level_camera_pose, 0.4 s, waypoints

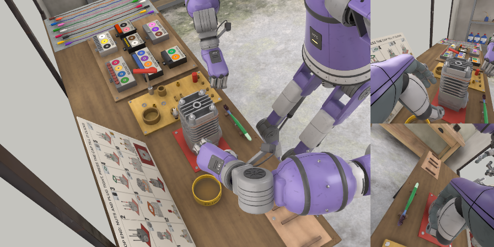R 27 768 717, -11 99 -6, 33 -2 -94, 0, tips 18 40 106, 19 51 108, 7 44 71, -10 40 63. L 14 676 406, 15 78 60, 91 13 -40, 49, tips 15 -15 124, 24 -78 126, 6 -79 125, -10 -41 66. Base. Camera 891, -9 80 59, 99 11 0
R507692429489599494533498406000t500500500i500500500m500500500r500500500 L503669351515578560591513460049t500500500i500500500m500500500r500500500 B500500500

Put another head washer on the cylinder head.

R491716452495600495547498412013t500487500i498515500m500500502r500500502 Lt500501500r500500499
